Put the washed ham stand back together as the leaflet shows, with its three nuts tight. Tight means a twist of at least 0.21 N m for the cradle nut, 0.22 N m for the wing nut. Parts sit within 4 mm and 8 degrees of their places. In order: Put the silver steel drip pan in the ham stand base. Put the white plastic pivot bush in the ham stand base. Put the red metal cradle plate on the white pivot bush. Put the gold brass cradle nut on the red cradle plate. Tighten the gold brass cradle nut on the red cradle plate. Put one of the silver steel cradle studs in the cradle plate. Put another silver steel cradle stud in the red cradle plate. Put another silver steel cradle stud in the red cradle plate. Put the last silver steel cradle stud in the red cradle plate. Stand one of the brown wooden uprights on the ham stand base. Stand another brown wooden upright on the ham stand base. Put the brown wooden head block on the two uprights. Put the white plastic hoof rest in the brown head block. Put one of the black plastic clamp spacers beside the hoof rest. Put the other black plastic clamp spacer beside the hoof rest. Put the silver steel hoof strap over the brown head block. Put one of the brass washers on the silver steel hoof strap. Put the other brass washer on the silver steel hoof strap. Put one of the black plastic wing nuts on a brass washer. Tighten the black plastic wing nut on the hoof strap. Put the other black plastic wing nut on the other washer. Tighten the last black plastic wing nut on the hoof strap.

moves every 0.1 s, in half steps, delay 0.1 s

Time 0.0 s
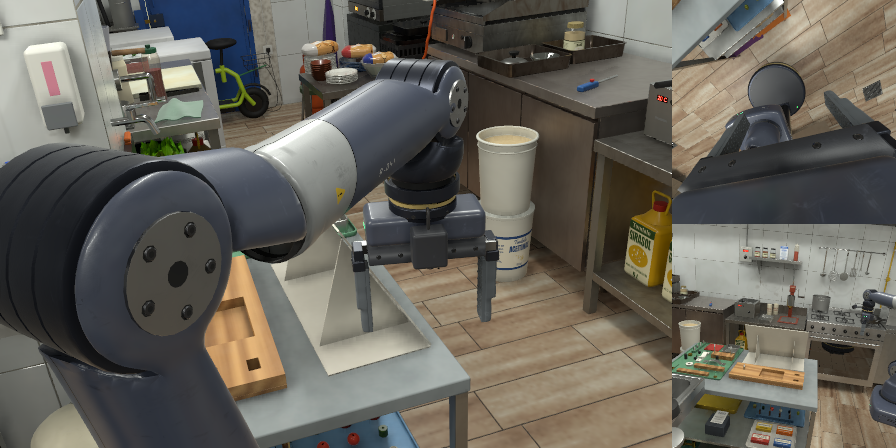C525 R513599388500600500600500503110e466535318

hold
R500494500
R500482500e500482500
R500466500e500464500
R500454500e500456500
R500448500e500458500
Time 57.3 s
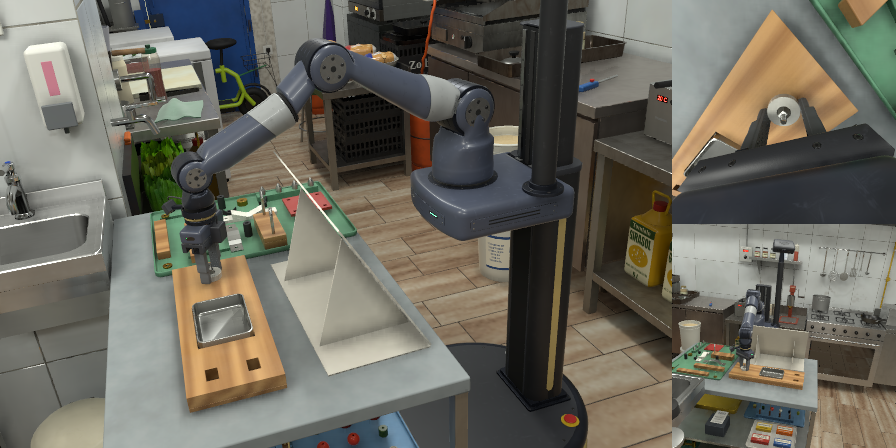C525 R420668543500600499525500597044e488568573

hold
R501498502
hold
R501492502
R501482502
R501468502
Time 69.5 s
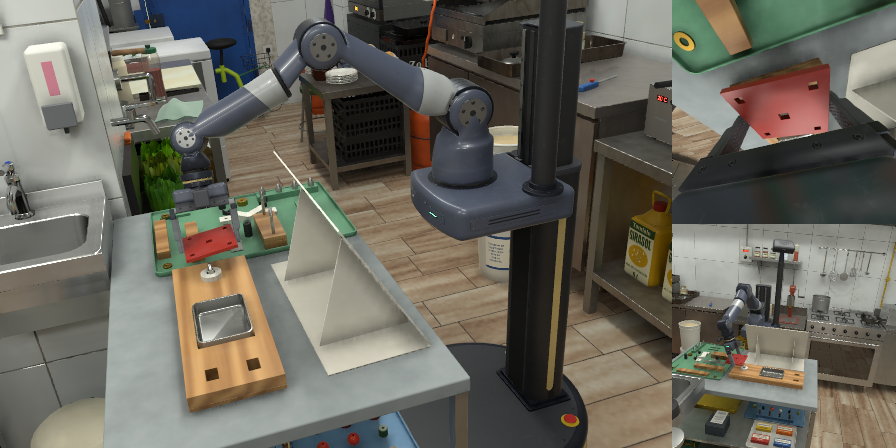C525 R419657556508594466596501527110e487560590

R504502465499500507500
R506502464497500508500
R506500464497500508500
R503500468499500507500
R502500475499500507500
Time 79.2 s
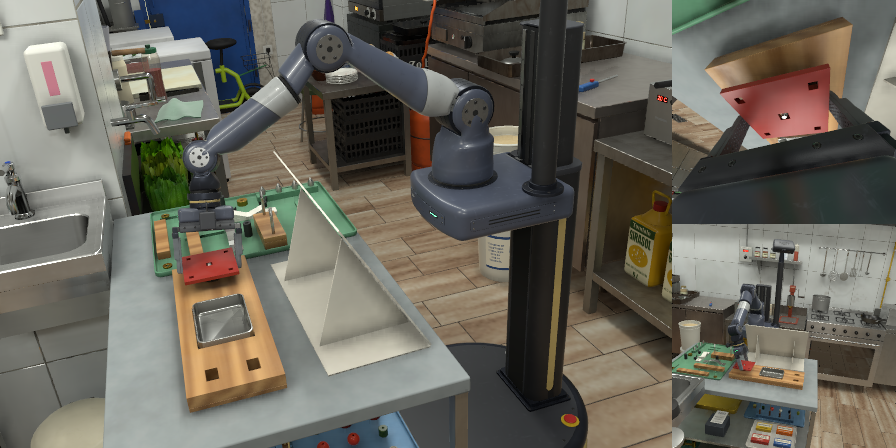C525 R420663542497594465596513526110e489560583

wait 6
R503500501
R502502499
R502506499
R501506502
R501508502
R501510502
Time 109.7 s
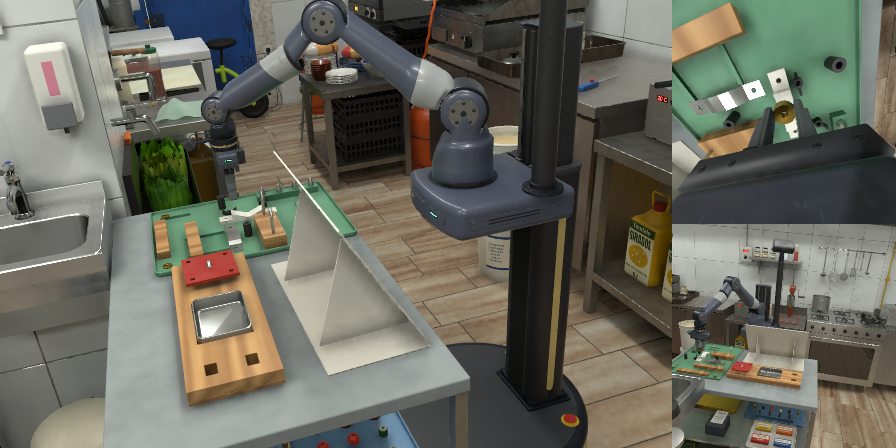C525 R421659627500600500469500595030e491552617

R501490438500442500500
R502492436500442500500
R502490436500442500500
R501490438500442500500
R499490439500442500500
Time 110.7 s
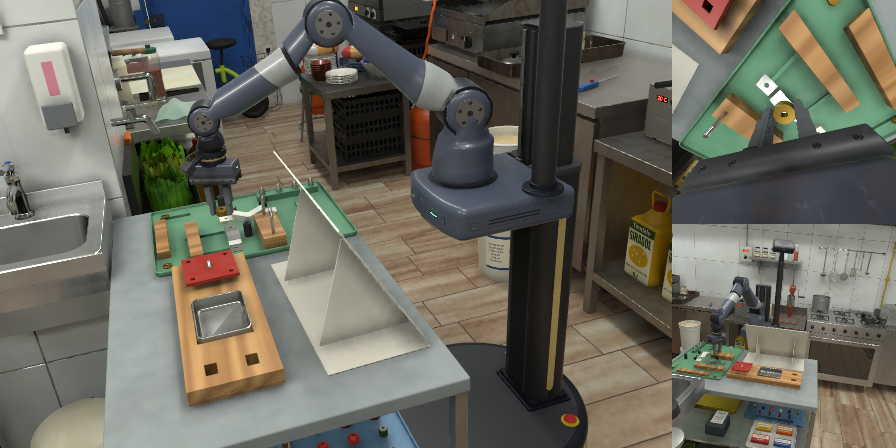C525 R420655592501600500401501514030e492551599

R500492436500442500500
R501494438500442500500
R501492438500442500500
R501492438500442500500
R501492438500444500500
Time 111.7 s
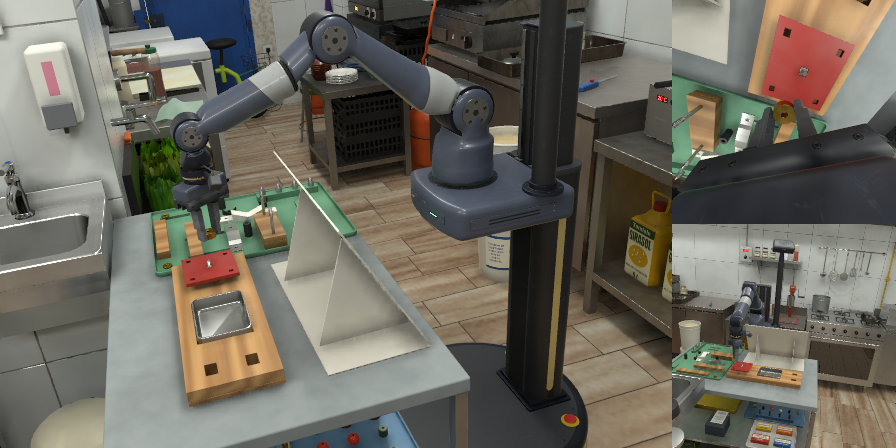C525 R419652557501600500443501418030e491557581

R500516461498464501500
R500518471498472501500
R500514480500480500500
R501508488500488500500
R503502497
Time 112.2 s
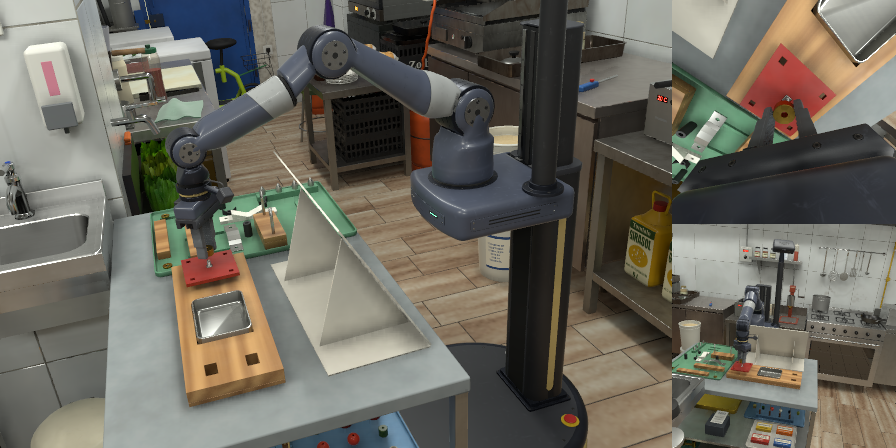C525 R419657547501600500473501404030e490562576

R503500501
hold
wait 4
R501498502500498500500
hold
hold
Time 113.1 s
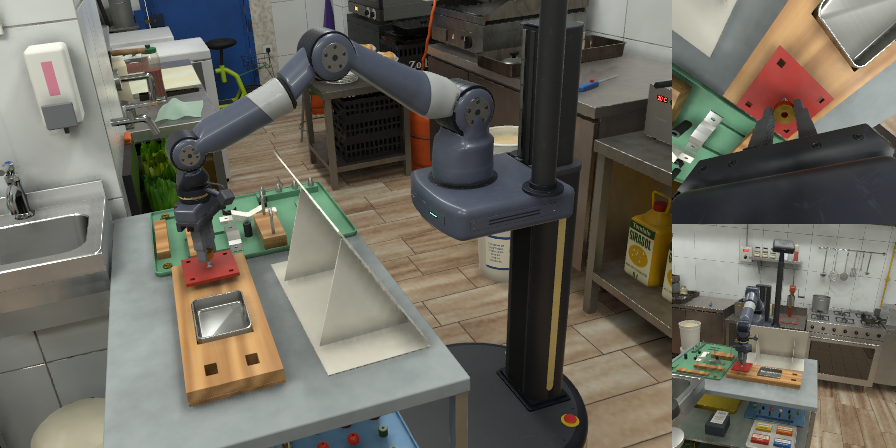C525 R419657546501600500475500403030e490563575

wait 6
R503500501
R503504501
R504506500498500501500
R503506501
R501504502
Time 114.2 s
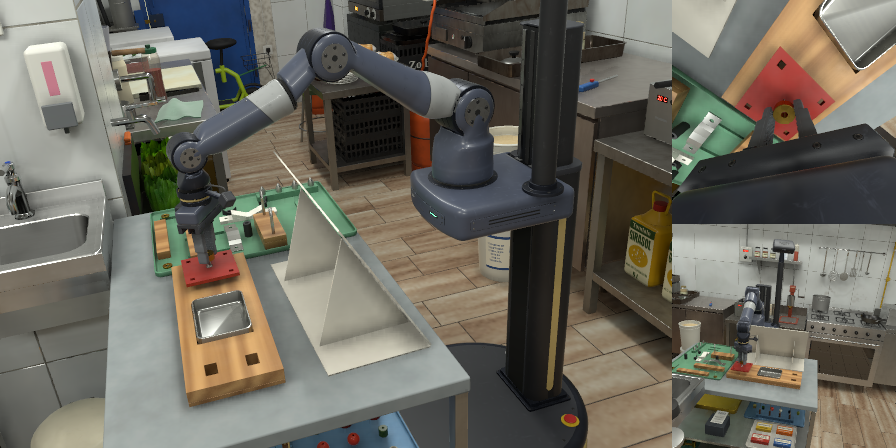C525 R419658546501600500476500403030e490563575

R501504502
R503502501
R503502503
R501504502
R501506502
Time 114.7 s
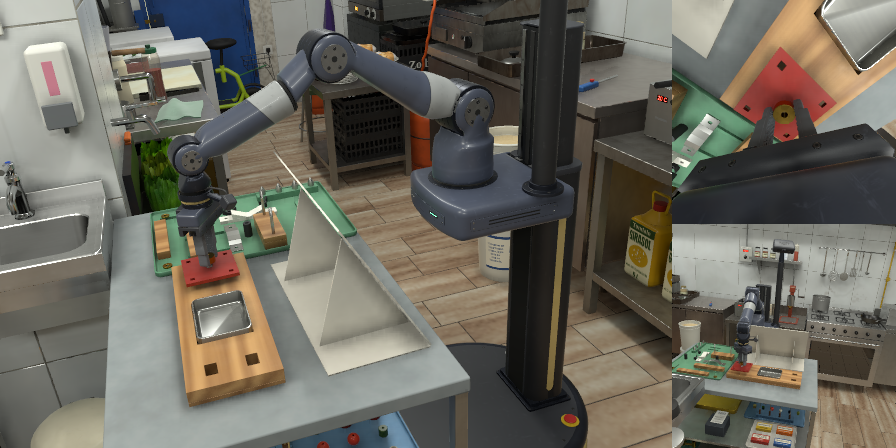C525 R419660546501600499476500403030e490563575

R501508502
R501506502
R501508502
R501512502
R501498502
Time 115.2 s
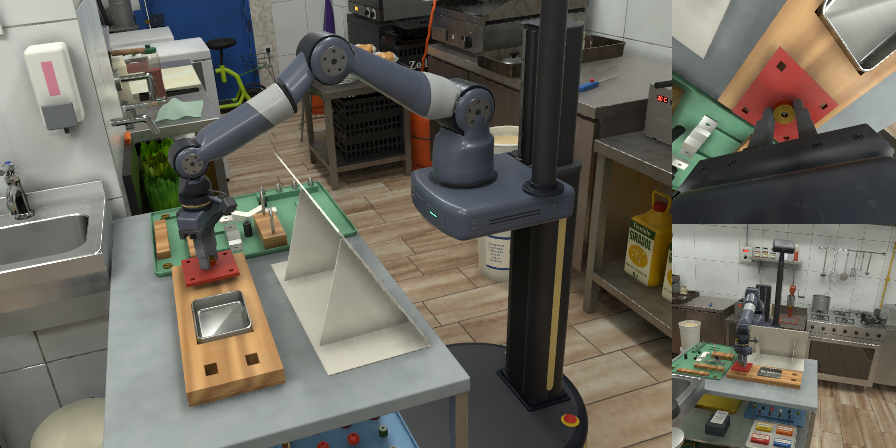C525 R419662546501600499476500403030e489564575

hold
hold
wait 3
R502494504501544502500
R502496504500586500500
R501500502500600500500
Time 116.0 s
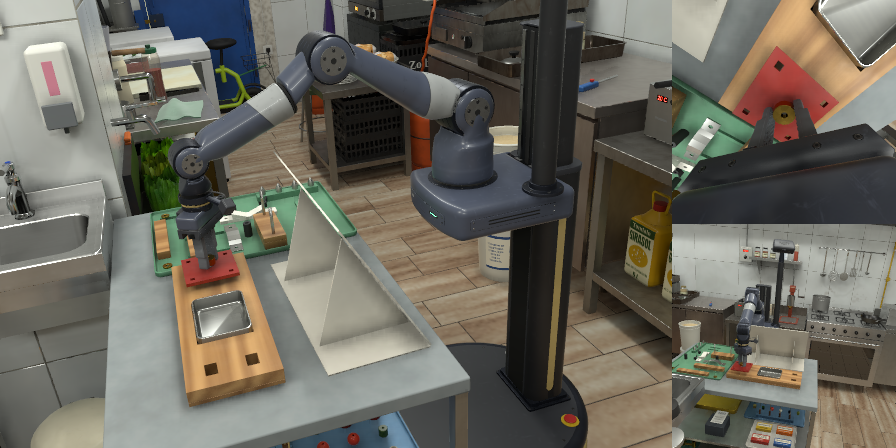C525 R419661546500600500463500407030e489564575

R501500502500602500500
R502498504500602500500
R502498504500600500500
R502498504500602500500
R503498503502602499500
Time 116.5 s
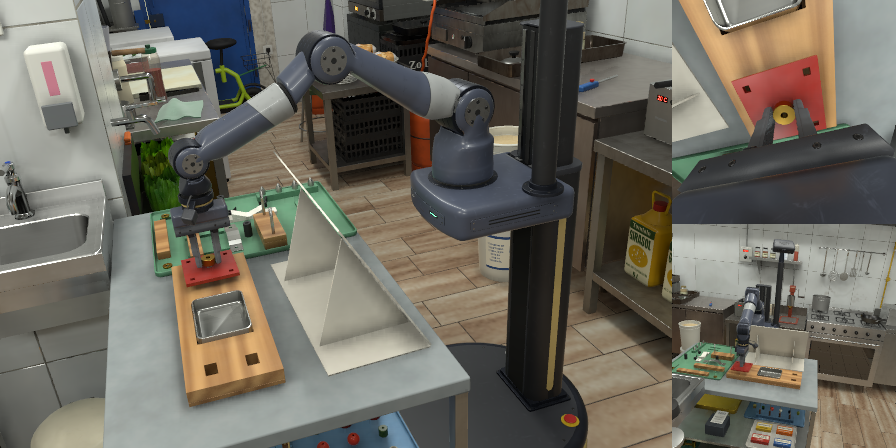C525 R419661546500600499405500468030e489564575

R503498503502602499500
R503500503500600500500
R504500505500600500500
R504498505499600498500
R504498505499602498500
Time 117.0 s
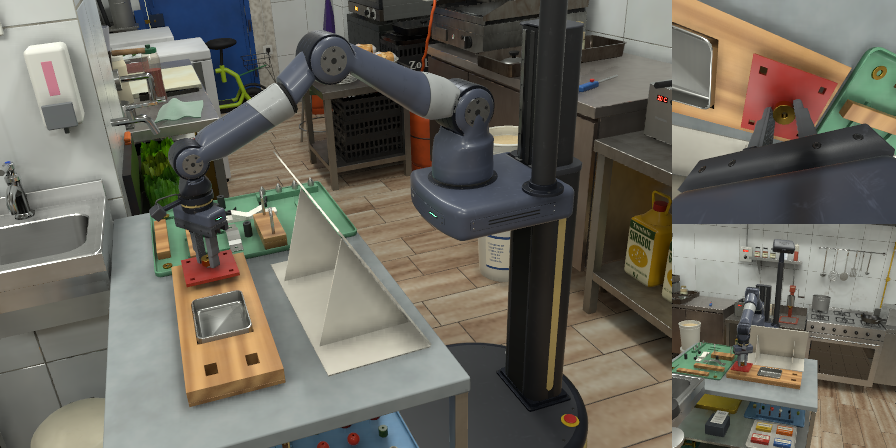C525 R419661546500600500420500560030e489564575

R504498505499602498500
R505500502501602497500
R505500502501600497500
R505500502500602500500
R505498502500602500500
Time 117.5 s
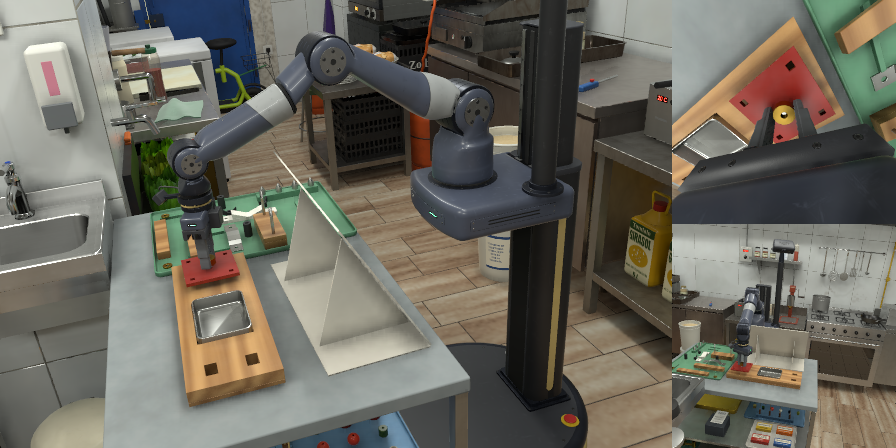C525 R419662546501600500514500599030e489565575

R505498502499600498500
R505500502499602498500
R505500502499602498500
R504498500502602499500
R503498501502602499500
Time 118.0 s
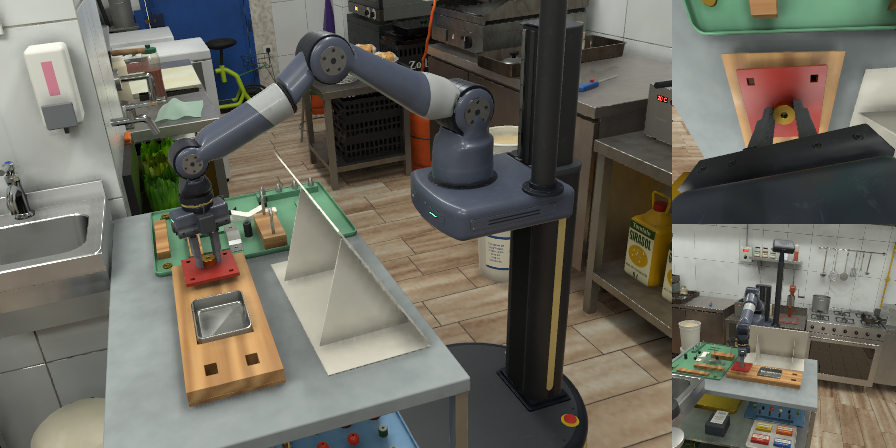C525 R419662546500600499590500544030e489564575

R503500501500600500500
R503500501498600501500
R503498501500602500500
R503498501500602500500
R503498501500594500500
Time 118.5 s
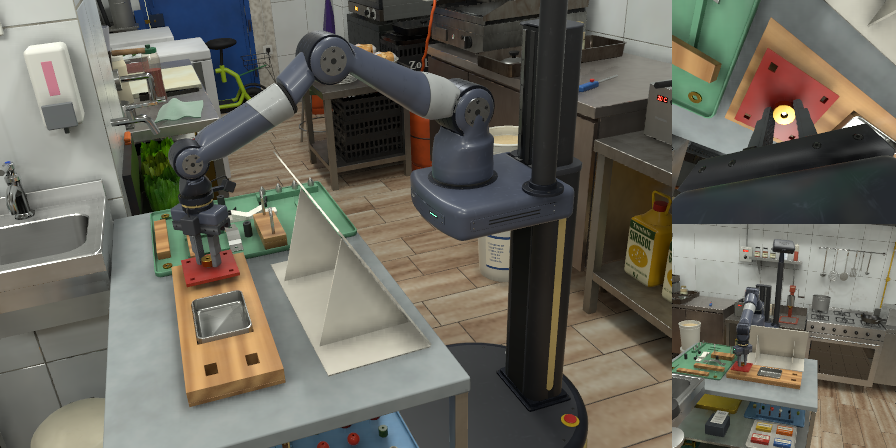C525 R419662546501600500587499451030e489564575

R503498501500558500500
R503498501500520500500
hold
hold
R503498501500500500514
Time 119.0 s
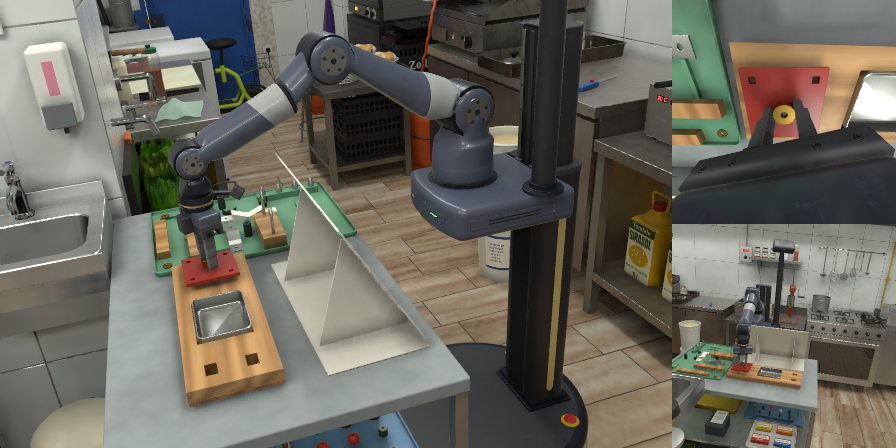C525 R419662546500600500556500417030e489564575

R503498501500500500510
R501498502
hold
R501498502498492501500
R501498502498454501500
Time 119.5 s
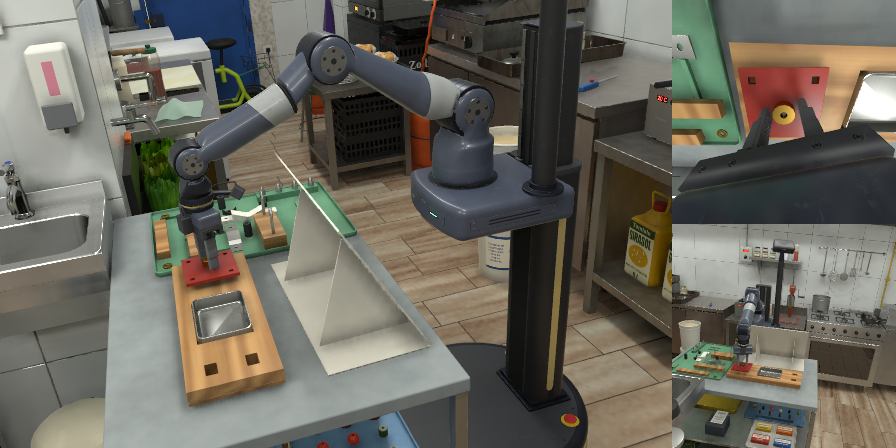C525 R419662546501600500556500417040e489564575

R501498502500412500500
R503500501500394500500
R503498501500390500500
R502498504500392500500
R501498502500392500500
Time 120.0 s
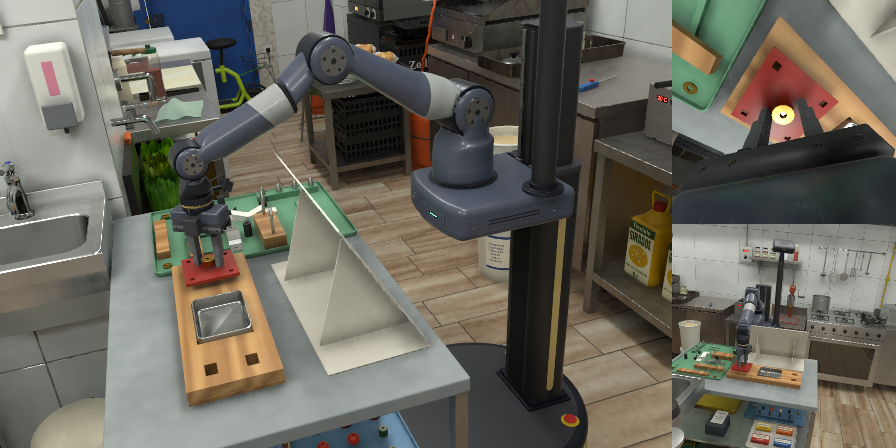C525 R419662546501600500598499480040e489564575

R501498502500390500500
R501498502500390500500
R501498502500392500500
R503498501500392500500
R503498501500390500500
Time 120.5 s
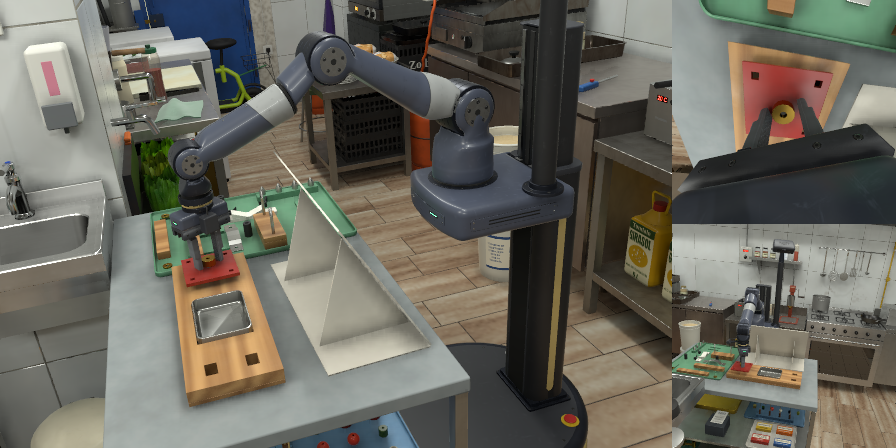C525 R419662546501600500567499574040e489565575

R501498502499390498500
R501498502499390498500
R501498502498392501500
R503498503498390501500
R502498504500390500500
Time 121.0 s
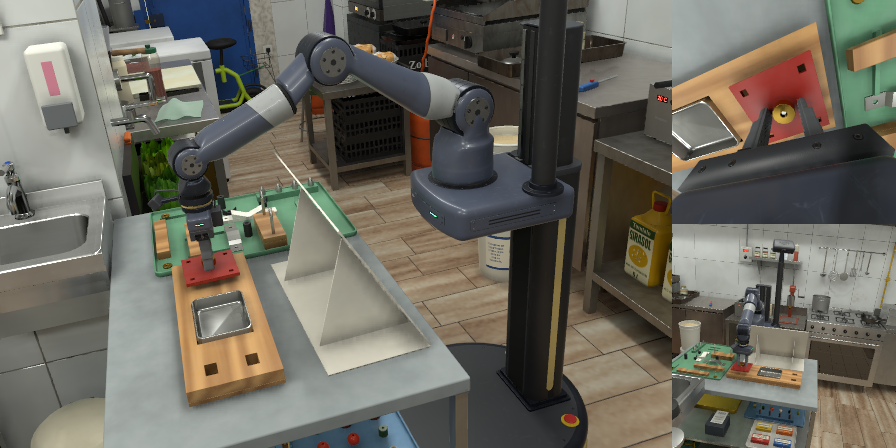C525 R419662546501600500470500595040e489565575

R501498502500390500500
R500498500500390500500
R503498501500390500500
R503500501500390500500
R501498502498392501500
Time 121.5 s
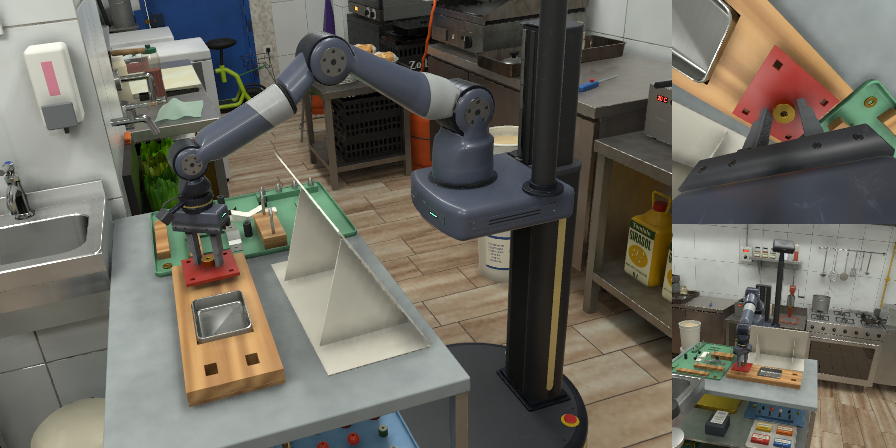C525 R419662546501600500405501531040e489565575

R501498502498390501500
R501498502500392500500
R501498502500390500500
R503498501498390501500
R503498501498390501500
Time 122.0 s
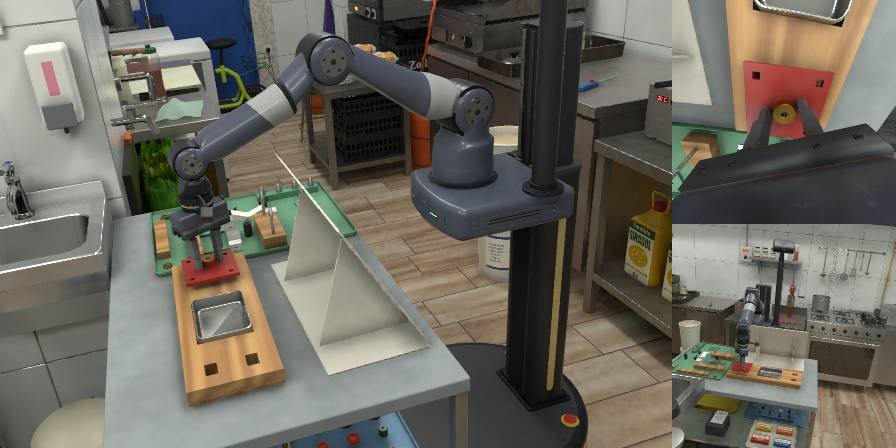C525 R419662546501600500425501434040e489565575

R501498502501392502500
R501500502501398502461
R503498501500438500500
R501498502500478500500
R501498502
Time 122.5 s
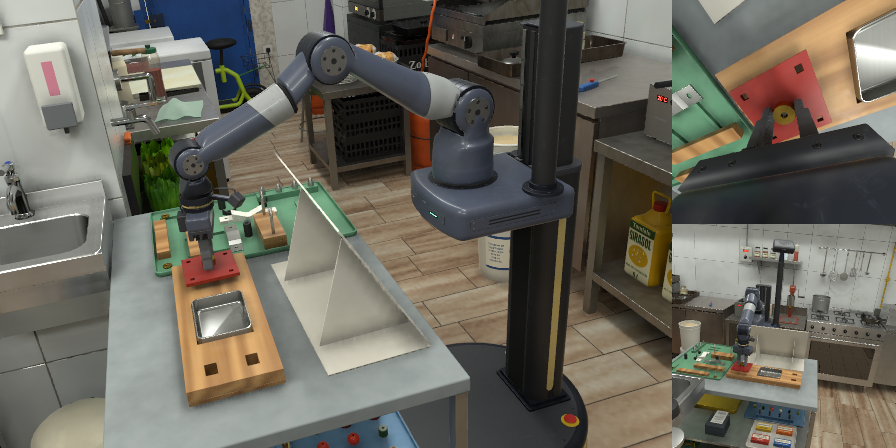C525 R419662546500600500516500401028e489564575

R501498502498500501500
hold
hold
R501498502500544500500
R501498502500588500500
R501498502500602500500
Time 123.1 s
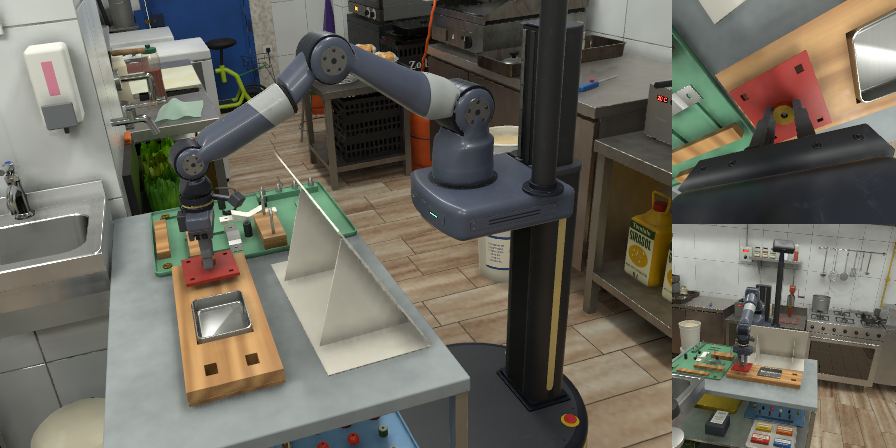C525 R419662546500600500513500401027e489564575

R501498502500602500500
R502498504500600500500
R502498504500602500500
R502498504500604500500
R502498504500602500500
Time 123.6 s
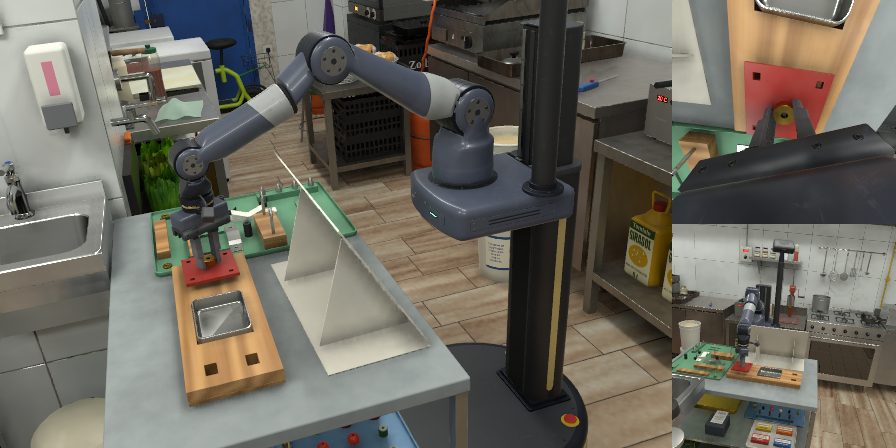C525 R419662546500600500420500440027e489564575

R502498505500602500500
R502498505500602500500
R502498505500604500500
R504498505500602500500
R504498505500600500500
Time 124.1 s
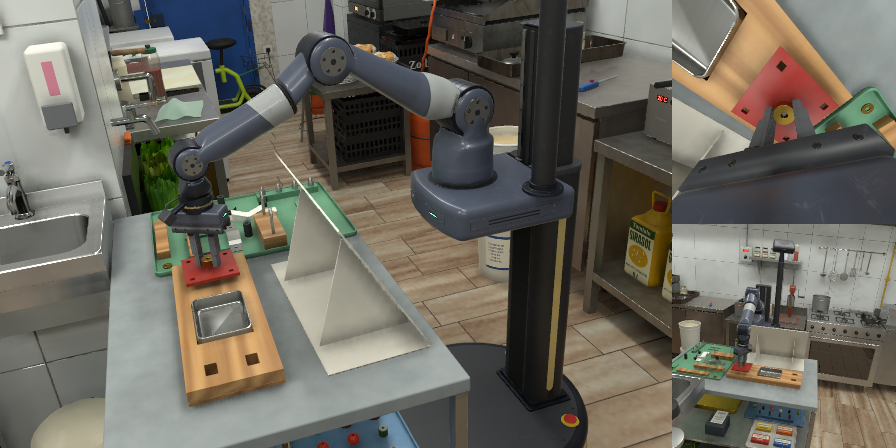C525 R419662546500600500403500524027e489564575

R504498505500600500500
R504498505500604500500
R504498505499602498500
R506498504499602498500
R506498504500604500500
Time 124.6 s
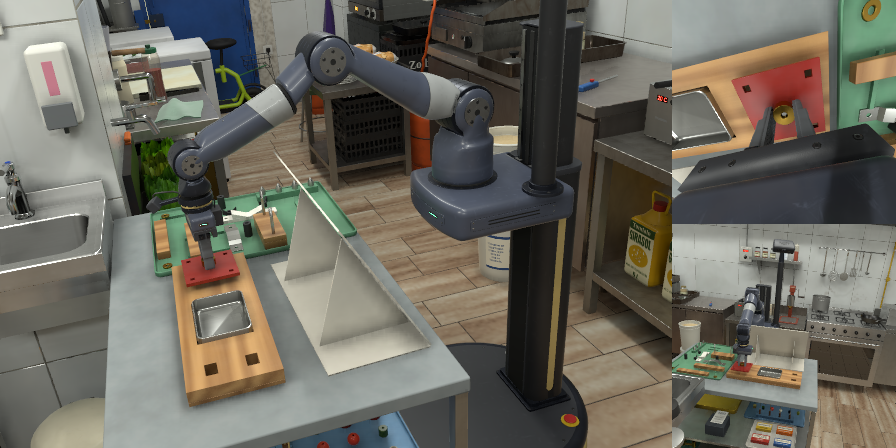C525 R419662546500600500474500597027e489565575

R505498502499602498500
R505498502499600498500
R505496502499600498500
R505496502499602498500
R504496500499602498500
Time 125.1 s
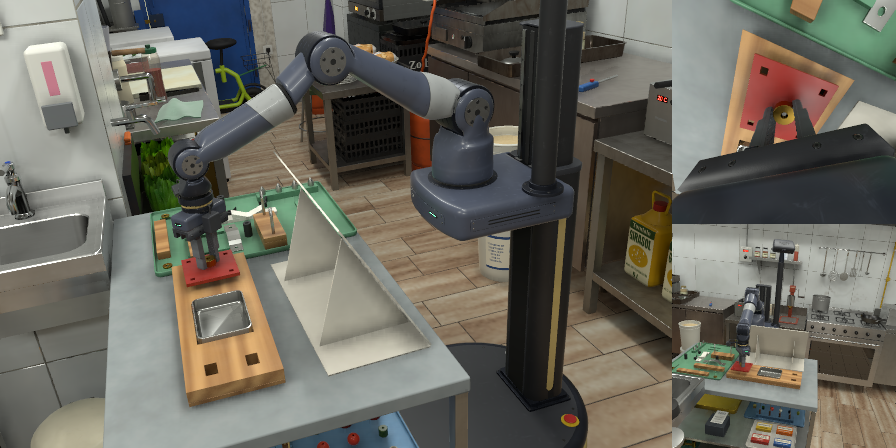C525 R419662546500600500566500575027e489565575

R504496500499602498500
R504496500499602498500
R504496500500602500500
R503496501500602500500
R503496501499602498500
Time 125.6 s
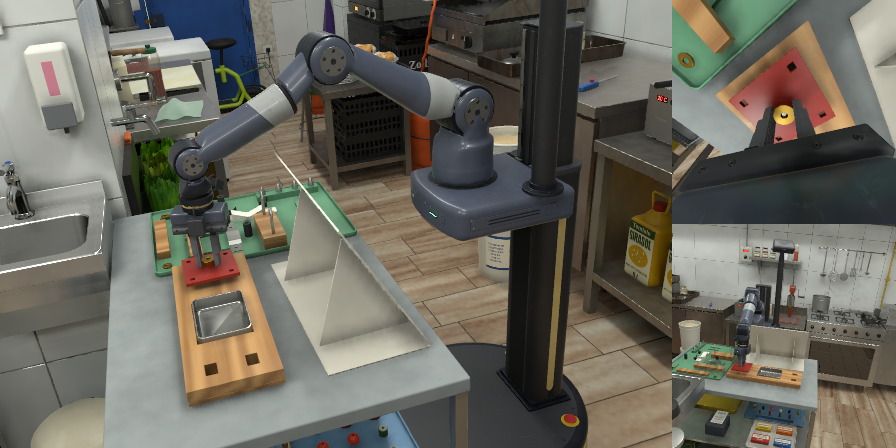C525 R419662547500600500599500488027e489564575

R502496499500602500500
R502496499500596500500
R502496499498558501500
hold
R501496502500502500500
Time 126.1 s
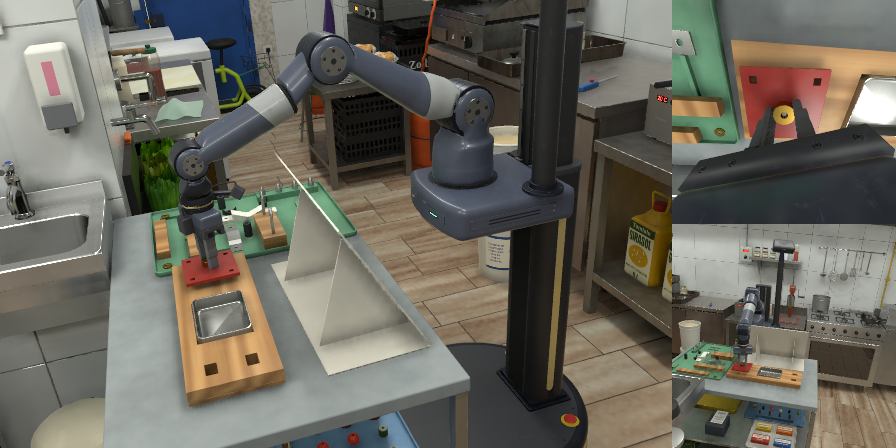C525 R419662546501600500559500419027e489564575

hold
hold
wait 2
R500496500500500500515
R500496500500500500512
hold
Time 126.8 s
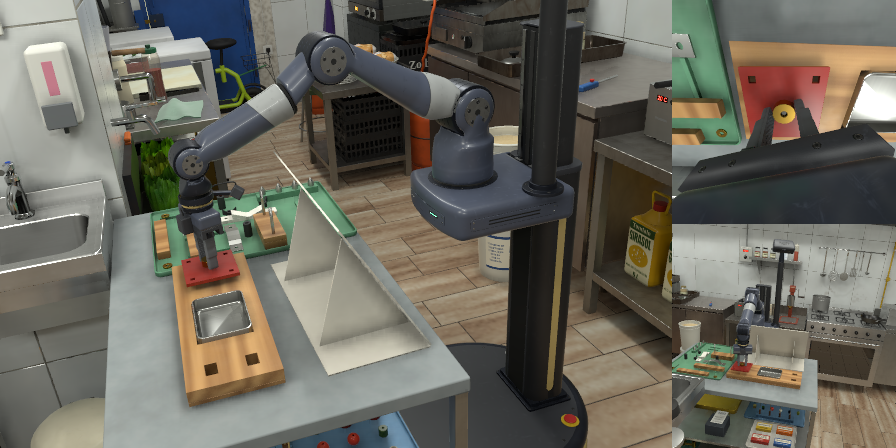C525 R419662546500600500557500418033e489564575

hold
R503500503498476501500
R503498503498432501500
R501498502500400500500
R501500502500392500500
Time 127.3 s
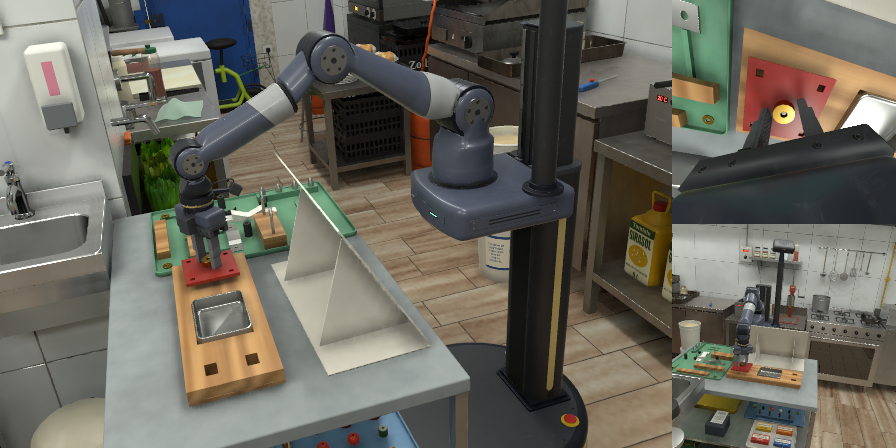C525 R419662546500600499581499441039e489564575

R503500501500390500500
R503496501500390500500
R501496502500390500500
R501498502500392500500
R502500504500390500500
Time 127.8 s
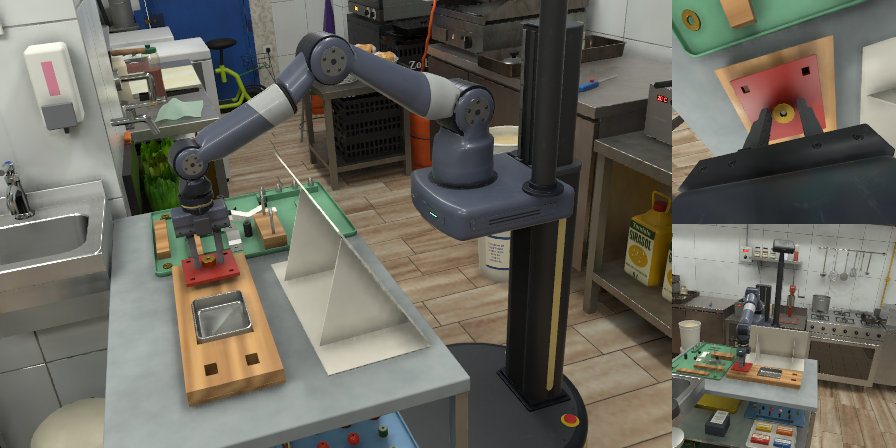C525 R419662546501600500595499531039e489564575

R503498501500390500500
R501498502500392500500
R501498502500390500500
R501498502499392498500
R503498501499392498500
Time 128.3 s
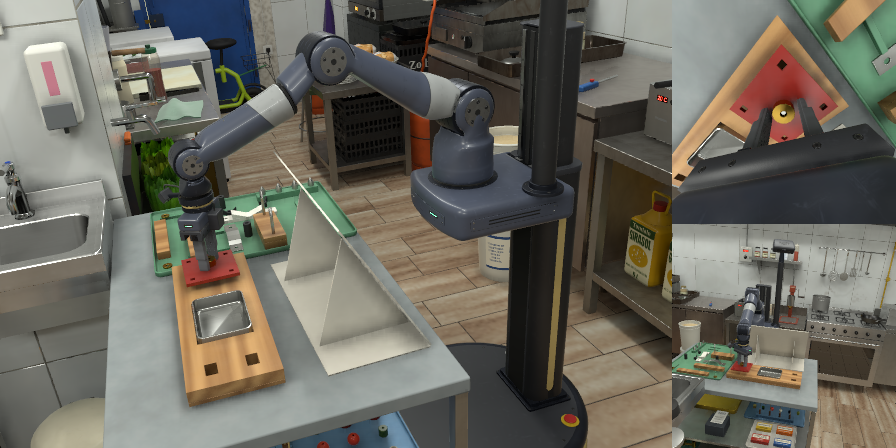C525 R419662546501600500521500598039e489565575

R503498501498392501500
R501498502498392501500
R501498502500390500500
R501500502500390500500
R501498502500392500500
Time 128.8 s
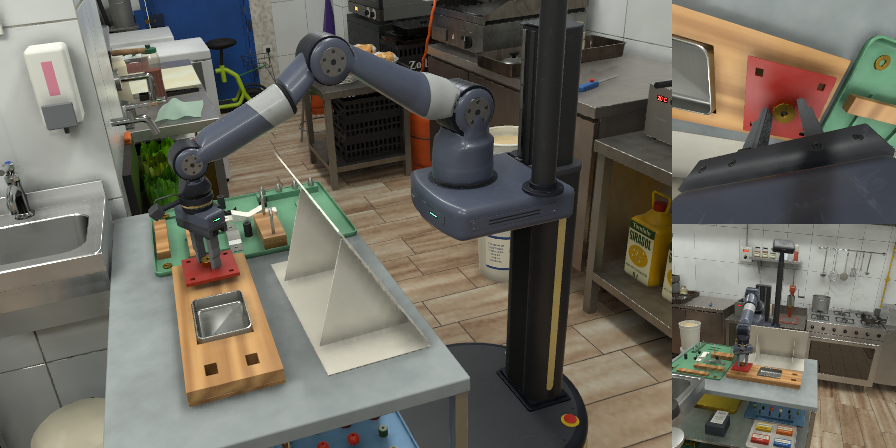C525 R419662546501600500426501567039e489565575

R502498504500390500500
R503498501498390501500
R503498501498392501500
R501498502501390502500
R501498502501390502500
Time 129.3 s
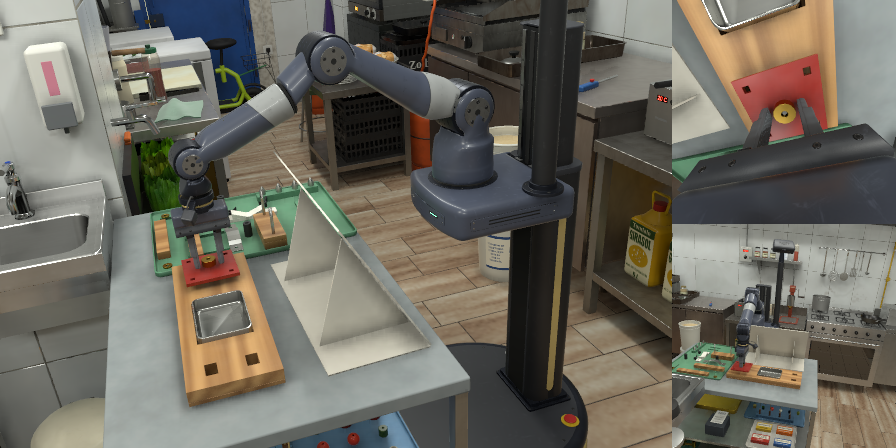C525 R419662546501600500408500460039e489564575

R503498501500390500500
R501498502500392500500
R501498502500390500500
R501498502498388501500
R501498502498416501461
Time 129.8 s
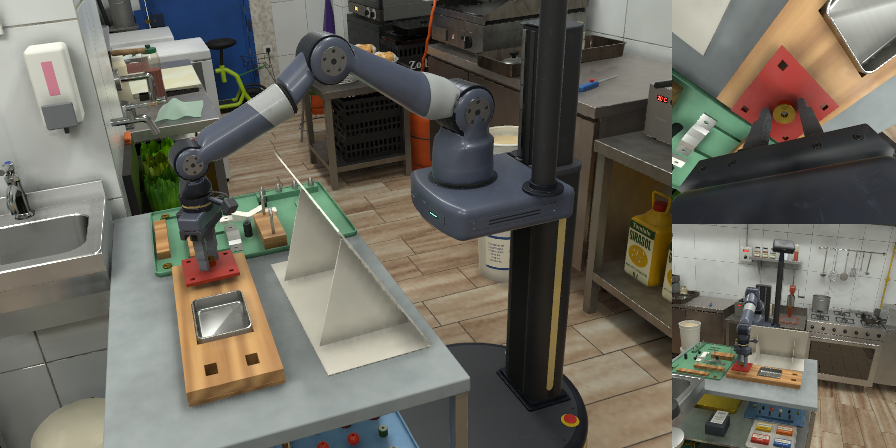C525 R419662546500600500489500401039e489564575

R501498502500460500500
R503498501
hold
hold
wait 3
R503498503500544500500
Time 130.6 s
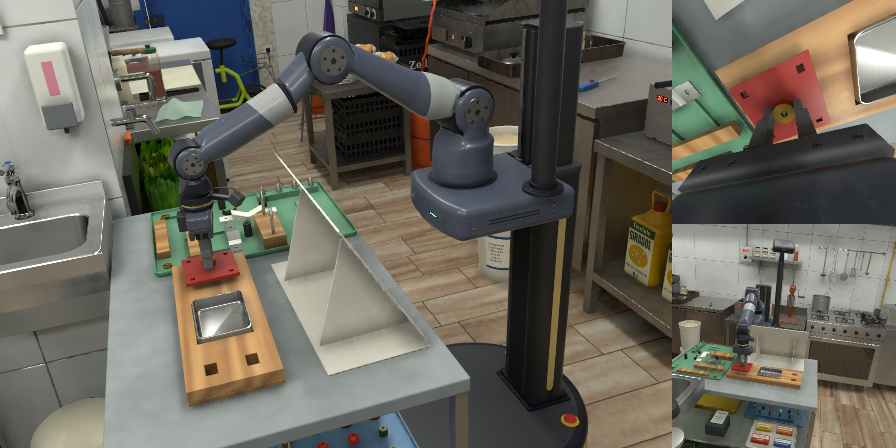C525 R419662546500600499517499401029e489564575

R503498503500588500500
R503498503500602500500
R503498503500602500500
R503498503500604500500
R503498503500602500500
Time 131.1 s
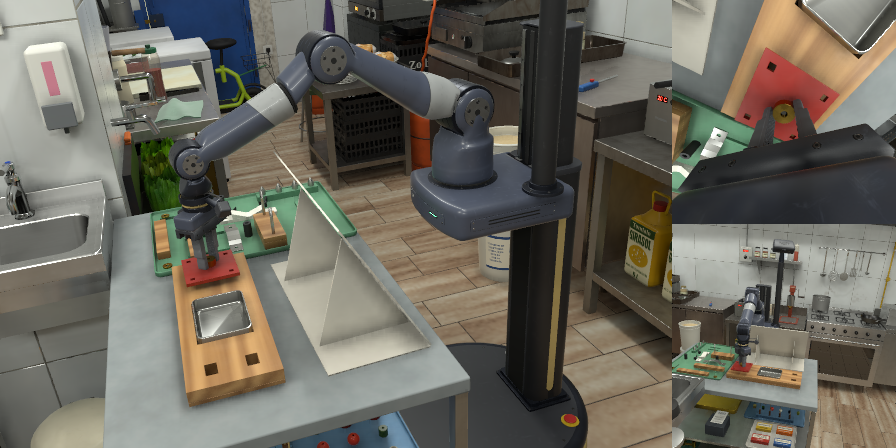C525 R419662546500600500448500414029e489564575

R503498503499604498500
R503498503499604498500
R503498503500604500500
R503498503500604500500
R503498503499604498500
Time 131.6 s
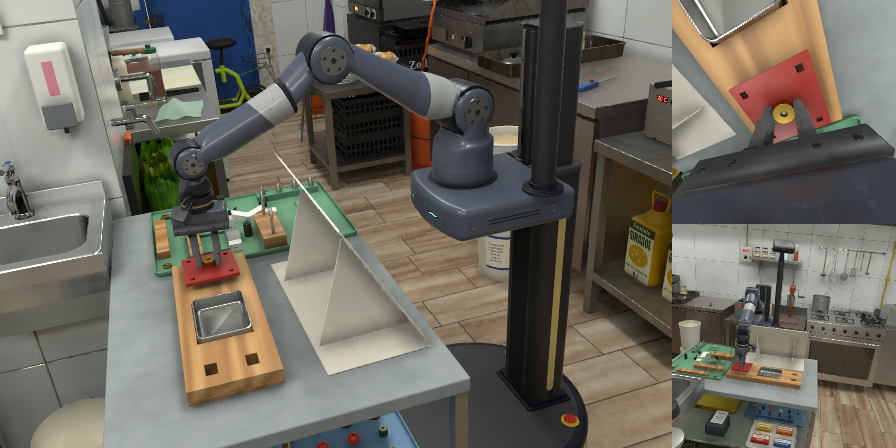C525 R419662546500600500401500485029e489564575

R503498503499604498500
R503498503500604500500
R503498503500602500500
R503498503499604498500
R503498503499604498500
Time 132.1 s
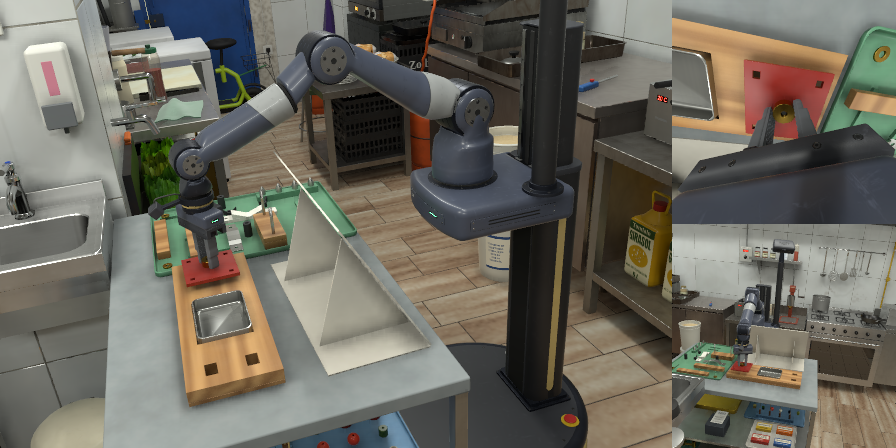C525 R419662546500600500432500573029e489564575

R503498503499604498500
R503498503499604498500
R503498503499606498500
R503498503500604500500
R503498503500602500500
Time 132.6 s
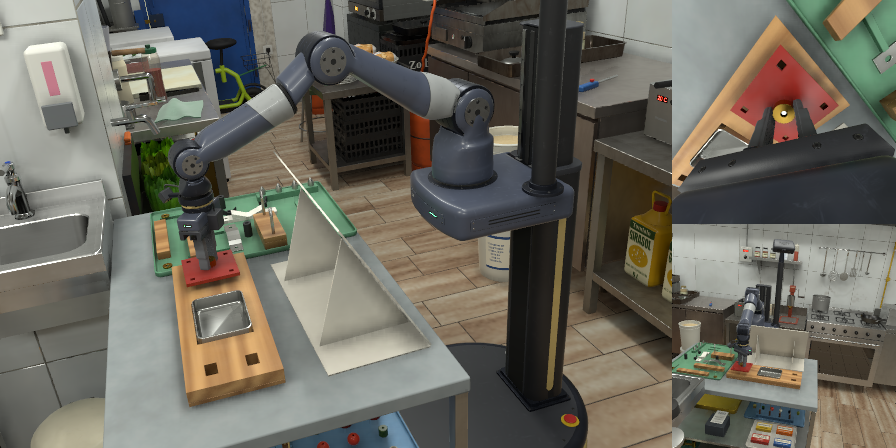C525 R419662546501600500533500595029e489564575

R503498503499604498500
R503498503499604498500
R503498503500604500500
R503498503500604500500
R503498503500602500500
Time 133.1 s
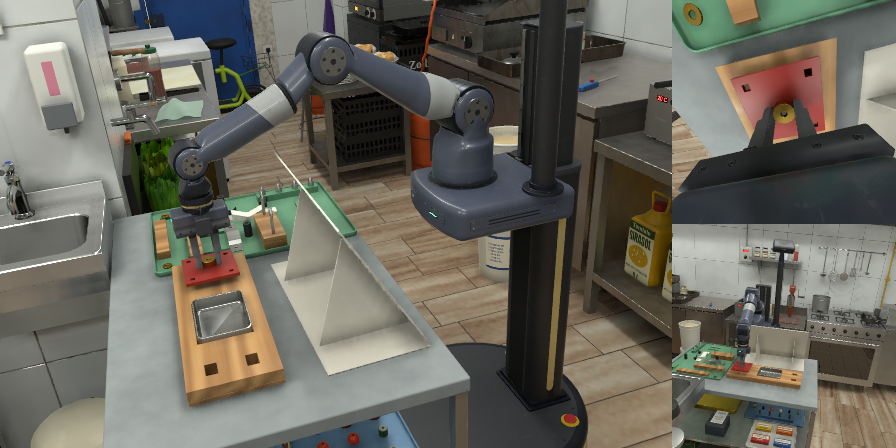C525 R419662546501600499597500526029e489564575

R503496503500604500500
R503496503500604500500
R503496503500604500500
R503496503500596500500
R503496503500562500500
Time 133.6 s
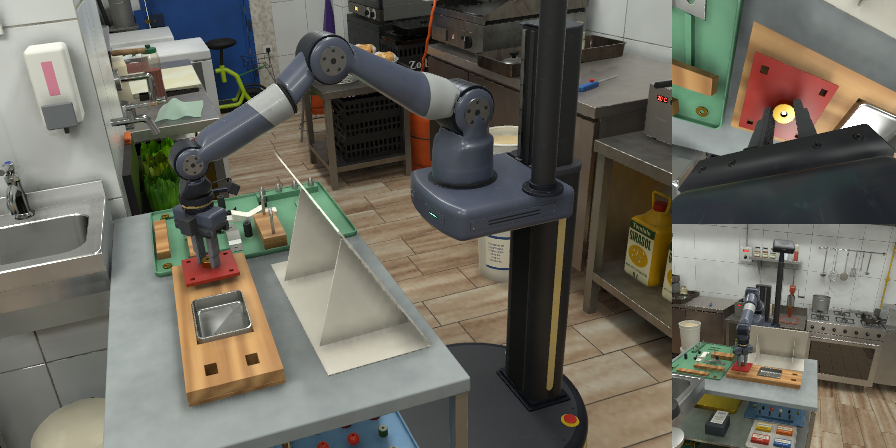C525 R419662546500600499576499436029e489564575

hold
hold
hold
R501498502
hold
hold
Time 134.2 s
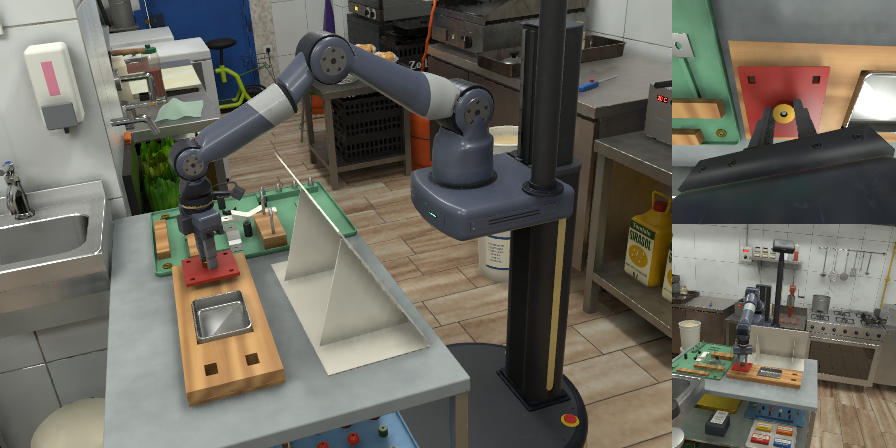C525 R419662546500600499557499418029e489564575

hold
R503498501500500500514
R503498501500500500510
R501498502
hold
R501498502500484500500
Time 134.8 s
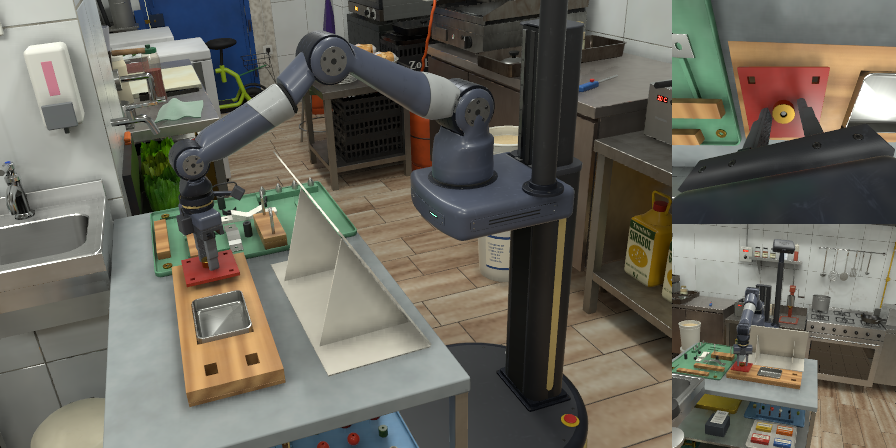C525 R419662546500600499557499418039e489564575

R503498501500442500500
R503496503500406500500
R503496503500394500500
R501498502500390500500
R501500502500390500500
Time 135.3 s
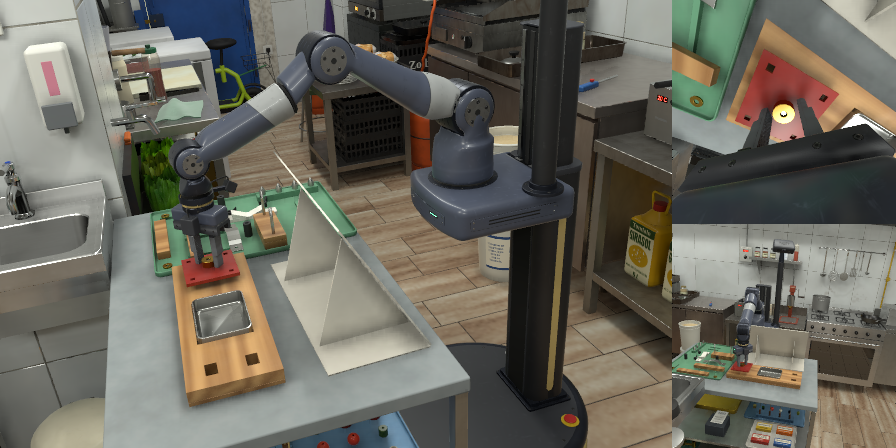C525 R419662546500600500589499455039e489564575

R501498502500390500500
R501498502499390498500
R503498501499392498500
R503498501498392501500
R503498501498388501500
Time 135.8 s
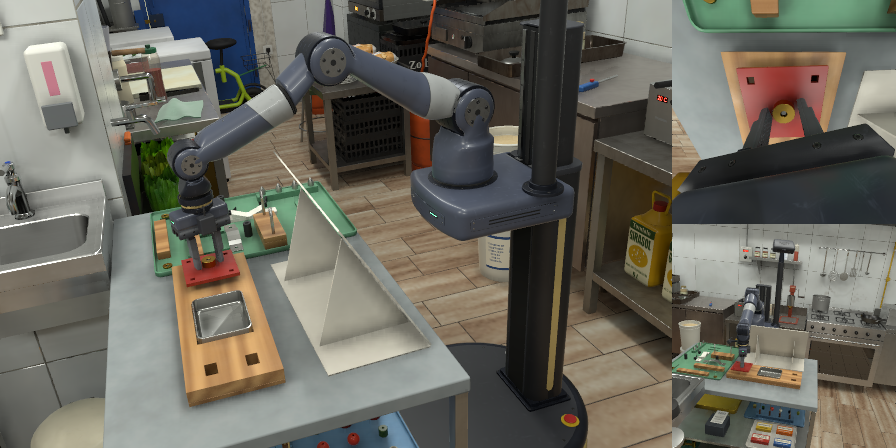C525 R419662546501600500578499563039e489565575

R501498502500390500500
R501498502500390500500
R501498502500392500500
R501498502500390500500
R501498502500390500500
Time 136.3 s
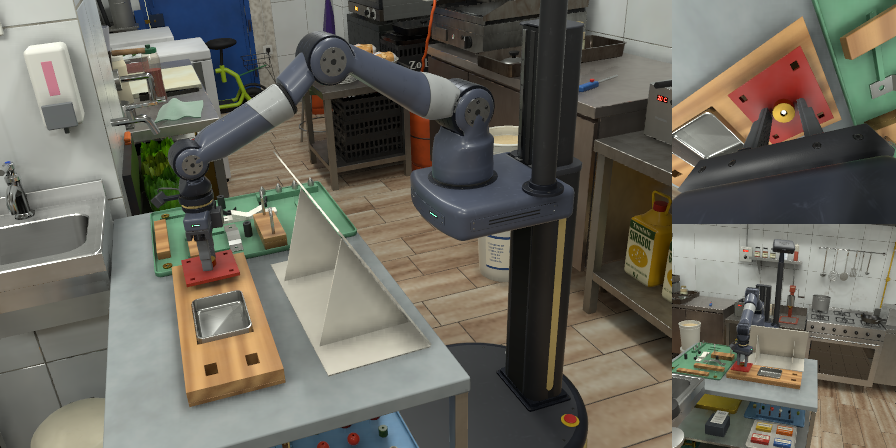C525 R419662546501600500485500599039e489565575

R501498502500388500500
R503498501498392501500
R503498501498392501500
R501498502500392500500
R501498502500390500500
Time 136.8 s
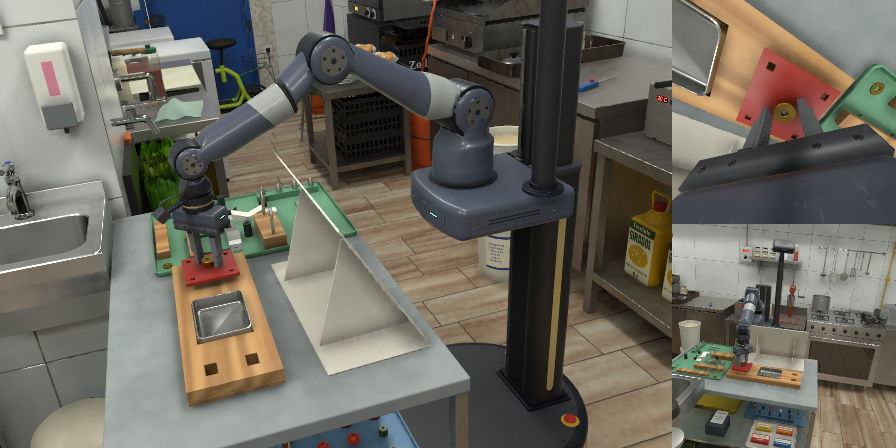C525 R419662546500600500411501546039e489564575

R501498502500390500500
R502498504500392500500
R501500502500390500500
R503498501498390501500
R503498501498392501500
